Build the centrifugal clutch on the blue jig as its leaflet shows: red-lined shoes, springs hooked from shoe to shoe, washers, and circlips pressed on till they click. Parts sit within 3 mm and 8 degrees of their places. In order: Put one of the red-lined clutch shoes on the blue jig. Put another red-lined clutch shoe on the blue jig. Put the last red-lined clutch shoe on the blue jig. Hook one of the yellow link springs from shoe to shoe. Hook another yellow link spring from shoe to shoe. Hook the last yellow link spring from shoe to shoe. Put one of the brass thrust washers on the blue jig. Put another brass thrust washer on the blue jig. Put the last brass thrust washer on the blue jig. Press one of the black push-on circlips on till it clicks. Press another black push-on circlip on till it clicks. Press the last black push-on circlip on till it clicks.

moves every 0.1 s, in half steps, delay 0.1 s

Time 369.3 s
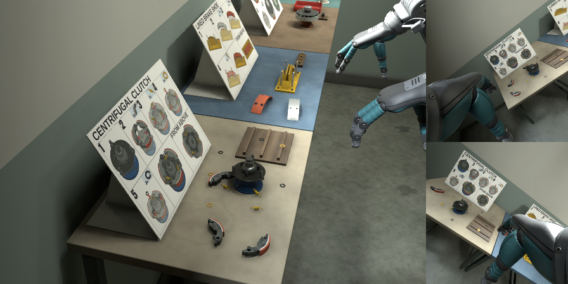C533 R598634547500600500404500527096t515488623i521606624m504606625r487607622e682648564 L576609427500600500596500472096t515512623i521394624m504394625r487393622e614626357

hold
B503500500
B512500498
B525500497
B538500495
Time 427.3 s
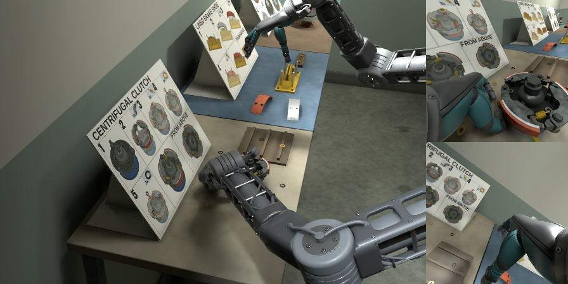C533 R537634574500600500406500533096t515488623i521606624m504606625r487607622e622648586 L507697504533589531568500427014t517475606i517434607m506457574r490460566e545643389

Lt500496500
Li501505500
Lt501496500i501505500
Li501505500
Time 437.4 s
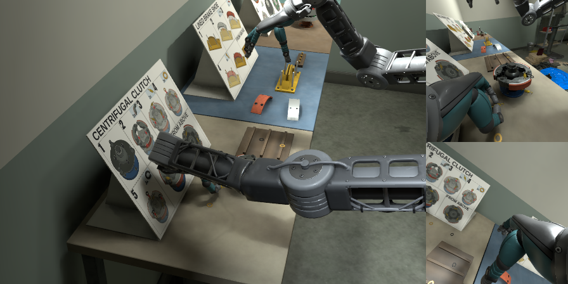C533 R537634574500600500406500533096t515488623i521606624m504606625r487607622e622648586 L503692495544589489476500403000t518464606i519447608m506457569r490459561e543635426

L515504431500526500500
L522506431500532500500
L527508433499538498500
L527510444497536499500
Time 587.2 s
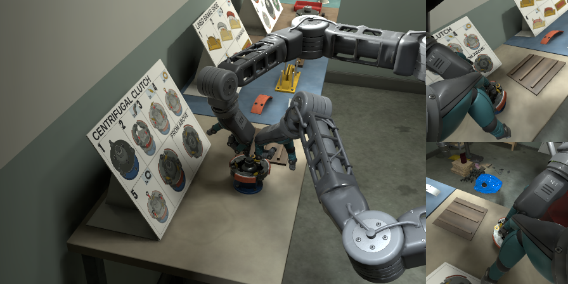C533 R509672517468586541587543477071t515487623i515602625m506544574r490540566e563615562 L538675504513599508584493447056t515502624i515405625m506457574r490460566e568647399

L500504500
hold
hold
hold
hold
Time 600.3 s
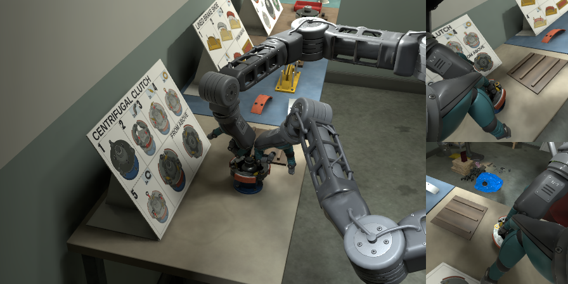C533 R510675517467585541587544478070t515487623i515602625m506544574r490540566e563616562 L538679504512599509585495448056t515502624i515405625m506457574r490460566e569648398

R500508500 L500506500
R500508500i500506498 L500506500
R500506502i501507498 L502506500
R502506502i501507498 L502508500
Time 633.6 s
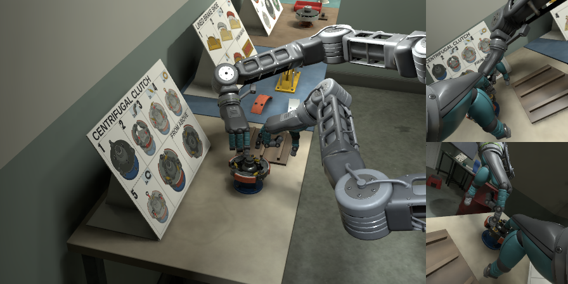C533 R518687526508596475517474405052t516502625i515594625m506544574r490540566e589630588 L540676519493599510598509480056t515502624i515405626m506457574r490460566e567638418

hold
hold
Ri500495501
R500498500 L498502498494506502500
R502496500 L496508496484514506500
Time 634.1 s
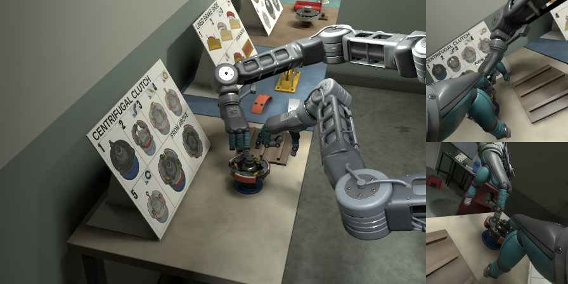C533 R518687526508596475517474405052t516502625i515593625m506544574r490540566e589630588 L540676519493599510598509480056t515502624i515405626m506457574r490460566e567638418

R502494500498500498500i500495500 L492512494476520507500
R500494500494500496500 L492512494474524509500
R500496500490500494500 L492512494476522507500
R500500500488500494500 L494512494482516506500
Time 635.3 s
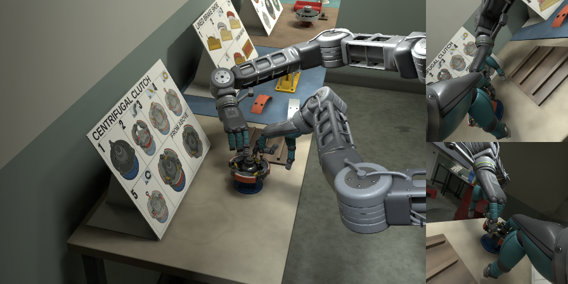C533 R519687525515593465514463408051t516502625i515591626m506544574r490540566e588632587 L538683516485598489590509458056t515502624i515405626m506457574r490460566e567635418

Ri500500499
hold
Ri501500499
Ri500501500
Ri500501500
hold
hold
L498498500
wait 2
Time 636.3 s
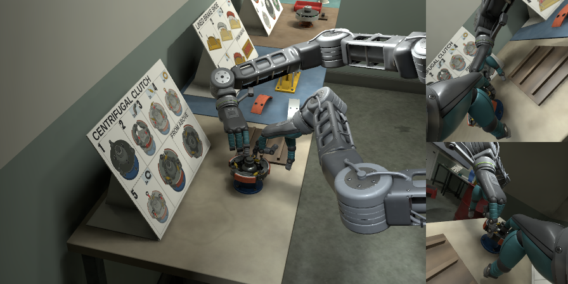C533 R519687525515593465514463408051t516502625i515592625m506544574r490540566e588632587 L538682516485598490590509458056t515502624i515405626m506457574r490460566e567636418

hold
L500502498
hold
L500502496
L500500496
L498500494e496490498
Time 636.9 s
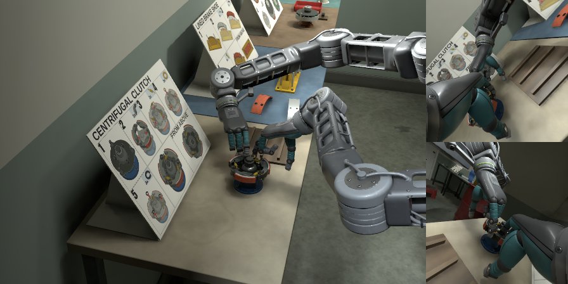C533 R519687525515593465514463408051t516502625i515592625m506544574r490540566e588632587 L537683516485598490590509458056t515502624i515405626m506457574r490460566e567636418

Le498494500
L498500496
hold
Li499500499
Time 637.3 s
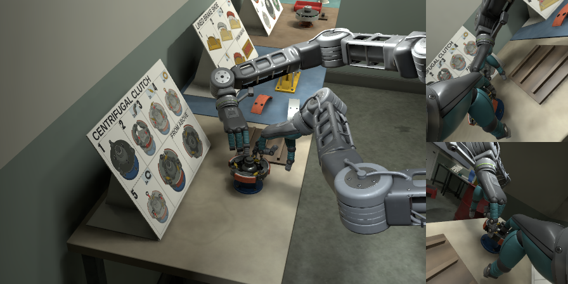C533 R519687525515593465514463408051t516502625i515592625m506544574r490540566e588632587 L537683515485598490590509458056t515502624i516405626m506457574r490460566e566635417

Li498500499
hold
hold
Li498500500
hold
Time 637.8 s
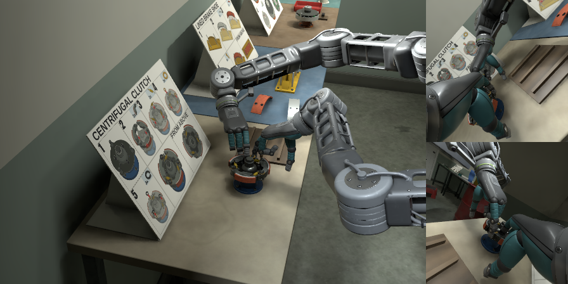C533 R519687525515593465514463408051t516502625i515592625m506544574r490540566e588632587 L537683515485598490590509457056t515502624i516405625m506457574r490460566e566635417

hold
L498500496i498500500
L496500494
hold
L496500494i497501500
L496498494
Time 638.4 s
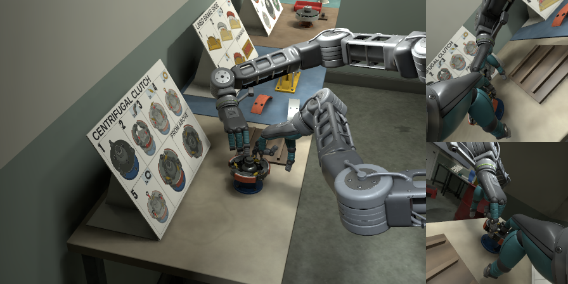C533 R519687525515593465514463408051t516502625i515593625m506544574r490540566e588632587 L537683515485598490590509457056t515502624i516404625m506457574r490460566e566635417

hold
L496496494
L496496494
L496494494
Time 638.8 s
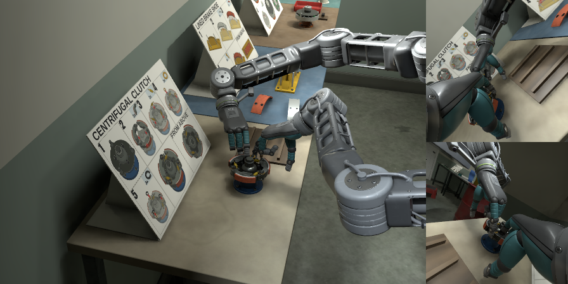C533 R519687525515593465514463408051t516502625i515593625m506544574r490540566e588632587 L538682515485598490590509457056t515502624i516404625m506457574r490460566e566635417

Li496501500
hold
hold
L494500494
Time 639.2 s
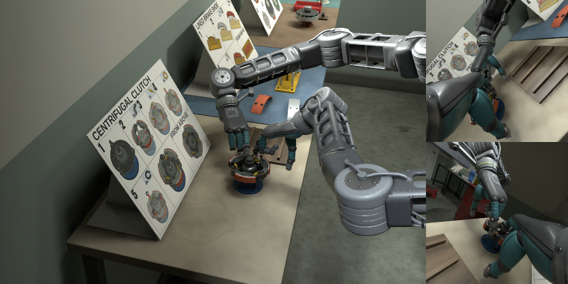C533 R519687525515593465514463408051t516502625i515593625m506544574r490540566e588632587 L538682515485598490590509457056t515502624i516405626m506457574r490460566e566635416

hold
Ri501499501 Li496500499
hold
hold
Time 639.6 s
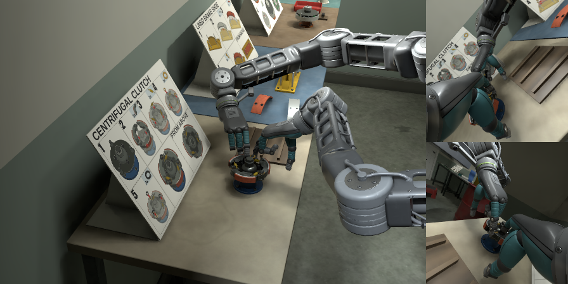C533 R519687525515593465514463408051t516502625i515593625m506544574r490540566e588632587 L538682515485598490590509457056t515502624i516405626m506457574r490460566e566635416

L496500500
L498502506498498500500i495500499
L496502502500510498500
Ri499499499 L492502494500522494500
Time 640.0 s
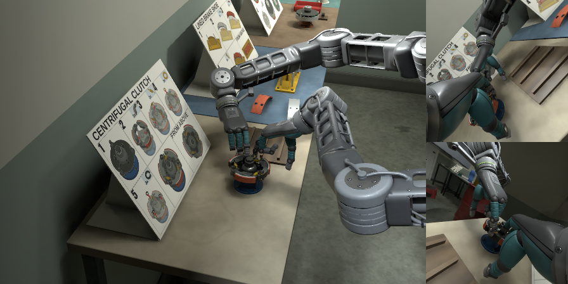C533 R519687525515593465514463408051t516502625i516592626m506544574r490540566e588632587 L538682515485598490590509457055t515502624i514406625m506457574r490460566e566635417

L490502486502528492500i500498500
L490502486502528494500
L490502488502518496500i501498500
Ri500501500 L492502488i501498500
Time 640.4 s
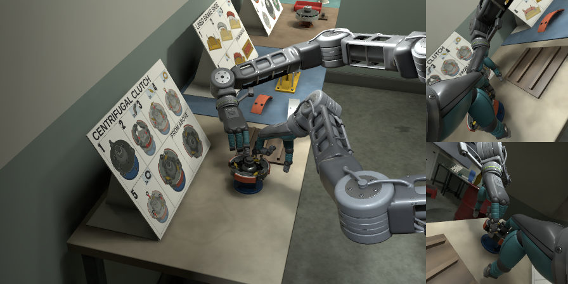C533 R519687525515593465514463408051t516502625i515592625m506544574r490540566e588632587 L536682514488599493581506442055t515502624i513405625m506457574r490460566e565635411

R500500500 L494502488
L494502488
hold
hold
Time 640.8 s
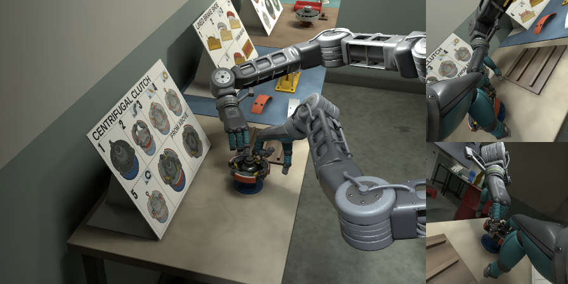C533 R519687525515593465514463408051t516502625i515593625m506544574r490540566e588632587 L536682512488599494579506439056t515502624i516404625m506457574r490460566e565635408

R498500498 L494500494
Li497501500e496488500
Re496494500 L494498494
L492496494
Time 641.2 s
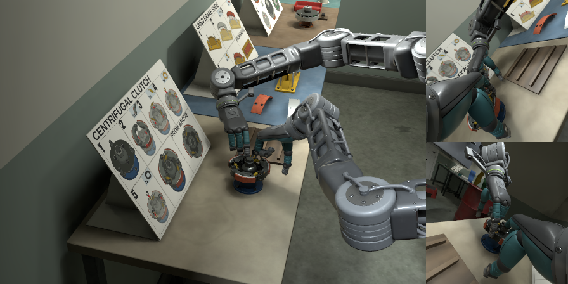C533 R519687525515593465514463408051t516502625i515593625m506544574r490540566e588632587 L536682512488599494579506438056t515502624i516403625m506457574r490460566e564635408

Li496501499
L494496494i496501499
Li496501499
Li495502500
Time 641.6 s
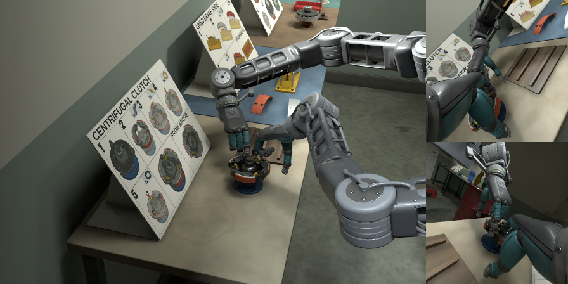C533 R519687525515593465514463408051t516502625i515593625m506544574r490540566e588631587 L536682512489599494578505438056t515502624i516404625m506457574r490460566e564634408

hold
hold
hold
L492500494
L492502494i495503499
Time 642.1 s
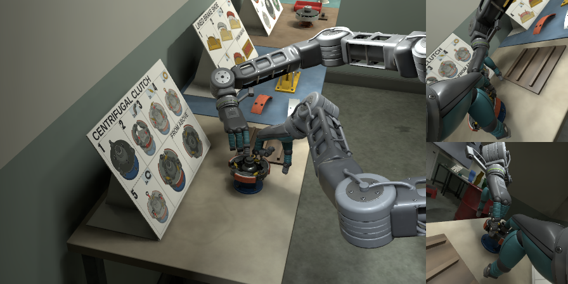C533 R519687525515593465514463408051t516502625i515593625m506544574r490540566e588631587 L536682512489599494578505438056t515502624i516404625m506457574r490460566e564633408

R498500496 L494504494
L494506494
Li495502500
L496504496498496500500
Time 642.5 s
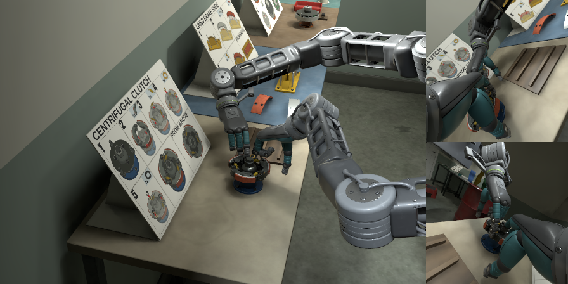C533 R519687525515593465514463408051t516502625i515593625m506544574r490540566e588631587 L536682512489599494578505438056t515502624i515405625m506457574r490460566e564634408

L498502502
L500502510498494500500
L498500516494482504500
L497500520488468508500i499500500
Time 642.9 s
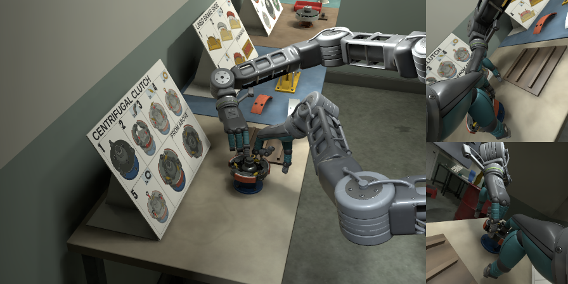C533 R519687525515593465514463408051t516502625i515592625m506544574r490540566e588631587 L536682514489599493580505440055t515502624i512406625m506457574r490460566e565634410

L495500522486462510500
L494500518488464510500i501499500
L494500510492476508500i502499500
Li503499500
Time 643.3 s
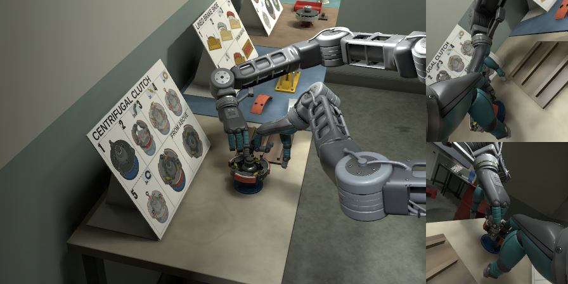C533 R519687525515593465514463408051t516502625i515592625m506544574r490540566e588631587 L535683517486597481592506461055t515502624i512406625m506457574r490460566e567633424

Li502499500
hold
hold
L500504504496500498500
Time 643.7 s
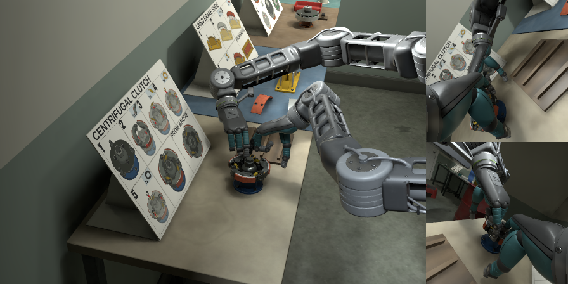C533 R519687525515593465514463408051t516502625i515592625m506544574r490540566e588631587 L535683517485597480593506463056t515502624i515405625m506457574r490460566e568632426

L498508506490500496500
L498510506488498496500
L498510502490498496500e511510520
L498508494494500498500e506516506
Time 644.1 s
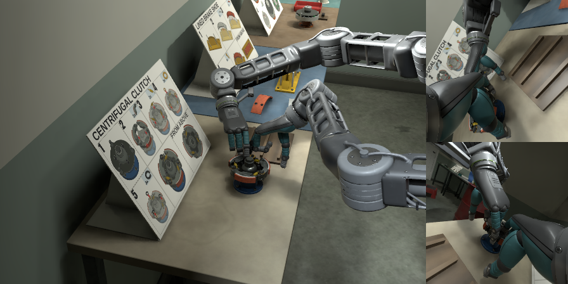C533 R519687525515593465514463408051t516502625i515592625m506544574r490540566e588631587 L534684518488596474593502463056t515502624i515405625m506457574r490460566e570632430

L498504490e500514494
L496500488e498512490
L498500490e498506492
L498500492
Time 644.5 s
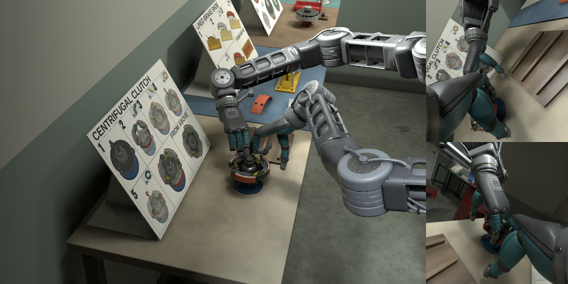C533 R519687525515593465514463408051t516502625i515592625m506544574r490540566e588631587 L534685516489595472593500463056t515502624i515405625m506457574r490460566e570635429

L498498494
L498496496
hold
L498496496
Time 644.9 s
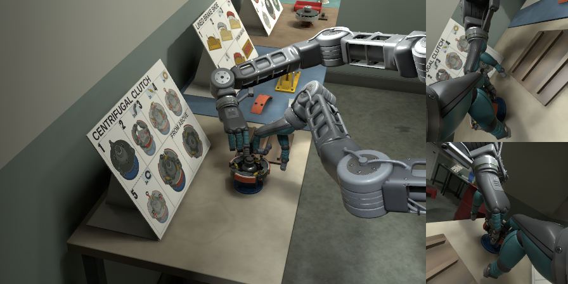C533 R519687525515593465514463408051t516502625i515593625m506544574r490540566e588631587 L534684516489595472593500462056t515502624i516404625m506457574r490460566e570635428

L498496496
Li497502500
L498496498
Li496502500
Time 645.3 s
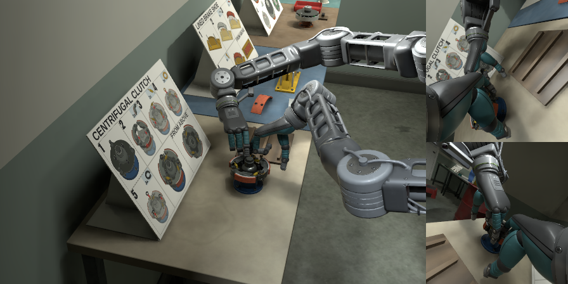C533 R519687525515593465514463408051t516502625i515593625m506544574r490540566e588631587 L534684516489595472593500462056t515502624i517404625m506457574r490460566e570635428

hold
Li496502500
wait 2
R498502498
R498504498i500499501 Li496503500
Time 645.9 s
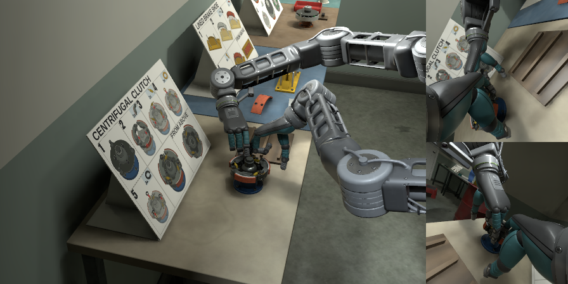C533 R519687525515593465514463408051t516502625i515593625m506544574r490540566e588631587 L534684516489595472592500462056t515502624i516404625m506457574r490460566e570635428

R500506498 L498496496
R500506498
Li496503500
Ri501498500
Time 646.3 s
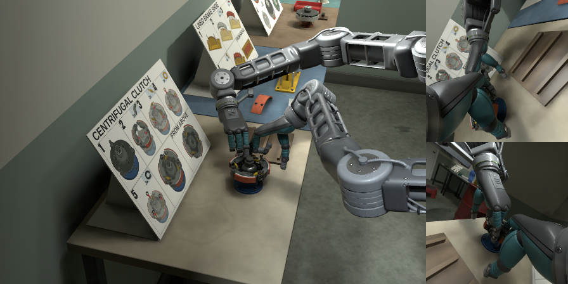C533 R519688525515593465514463408052t516502625i515593626m506544574r490540566e588632587 L534684516489595472592500462056t515502624i516404626m506457574r490460566e570635428

L496496494
hold
hold
R500498498504500500500i500498500 L498496496
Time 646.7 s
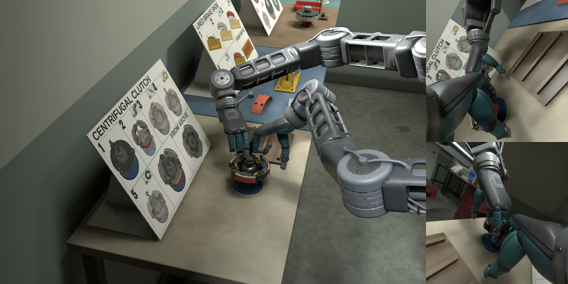C533 R519688525515593465514463408051t516502625i515593625m506544574r490540566e588632586 L534684516489595472592500462056t515502624i515404626m506457574r490460566e570635428

R500492500508500502500 Li495503500
R500490500512498502500
R500490500512500502500 L498496498
R498492498512500502500
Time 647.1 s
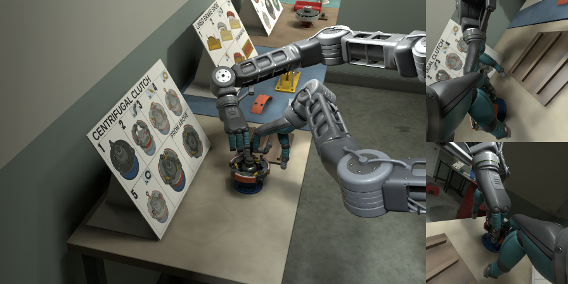C533 R519687525514595471515469406051t516502625i515592625m506544574r490540566e588630587 L534684516489595472592500462056t515502624i515404626m506457574r490460566e570635428

R500494500510500502500
hold
R500498500502500500500 Li497504499
R500500498
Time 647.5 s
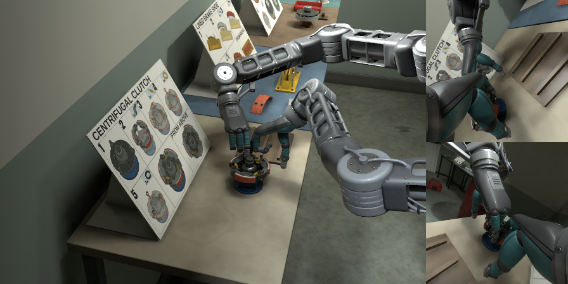C533 R519686525513596476515475404051t516502625i515592625m506544574r490540566e588629587 L534683517489595473592500462056t515502624i514404626m506457574r490460566e570635429

Li498504499
Li498503500
hold
Li498503501
hold
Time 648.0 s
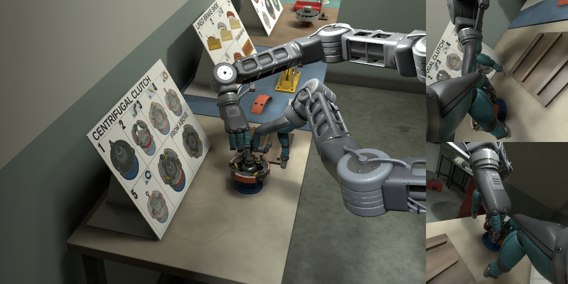C533 R519686525513596477515475404051t516502625i515592625m506544574r490540566e588629587 L534683517489595473592500462056t515502624i514405625m506457574r490460566e570635429

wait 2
Li499503500
R500500498
hold
Ri499499501 Li498503501
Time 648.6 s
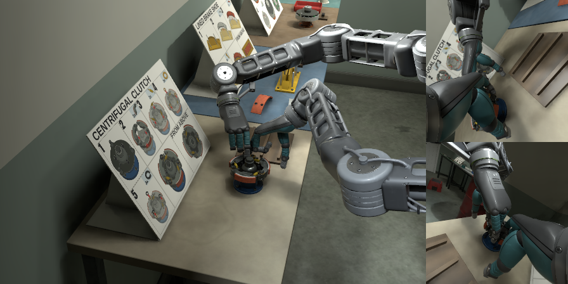C533 R519686525513596477515475404051t516502625i515592625m506544574r490540566e588629587 L534683517488595472592500462056t515502624i515405625m506457574r490460566e570635429

R500500498
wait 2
Li498502500
Ri501499499 L498498494
R500498498
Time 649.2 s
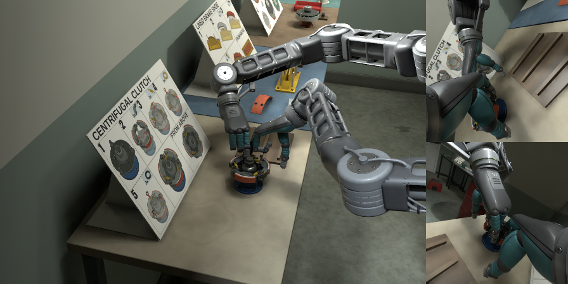C533 R519686525513596477515475404051t516502625i514592626m506544574r490540566e588629587 L534683517488595473592500462056t515502624i515405626m506457574r490460566e570635429

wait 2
R498498500 L498498494
Li498502499
hold
L496498496
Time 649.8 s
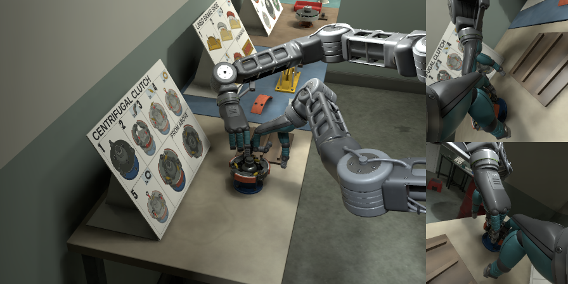C533 R519685525513596477515475404051t516502625i515592625m506544574r490540566e588629587 L534683516489595473592500462056t515502624i516404626m506457574r490460566e570635428

R500500498 Li497503500
hold
Ri500500501
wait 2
R500500498506500502500
